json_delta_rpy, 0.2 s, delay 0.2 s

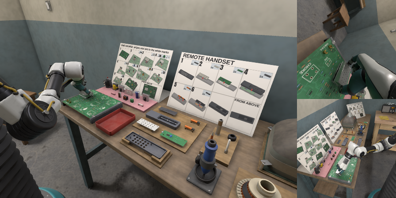R 469 -330 60, 40 -30 -87, 61 79 0, 43, tips 15 8 125, 16 86 126, 6 45 62, -10 42 56, -22 42 51. Base. Camera -355 -707 465, 88 2 -48, 2 -100 0

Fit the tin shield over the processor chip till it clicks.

{"arm": {"position": {"x": 0.8, "y": 0.0, "z": -3.2}, "rotation": {"roll": 0.0, "pitch": 0.0, "yaw": 0.5}, "grip": 0.29}}
